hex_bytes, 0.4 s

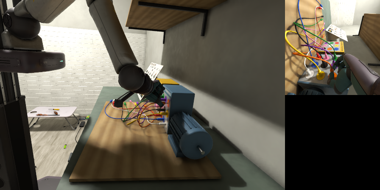R 96 194 599, 73 64 23, -15 -17 97, 1, tips 19 35 106, 18 57 108, 6 45 62, -10 43 56, -22 42 51. Base. Camera 1154, 2 26 97, 100 -6 0

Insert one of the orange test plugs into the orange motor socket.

7D57FD82C800800800FFF800800800800800800800800800800800800800800800800800800
